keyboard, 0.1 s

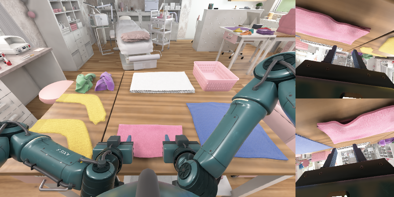R 104 409 248, 1 57 82, -100 1 1, 50. L -100 408 244, 0 58 81, -100 1 -1, 50. Base. Head 0 40. Camera 1279, 0 64 77, 100 0 0

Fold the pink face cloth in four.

R> d3 r2 w4 k2 L> r2 w4 k2 q1
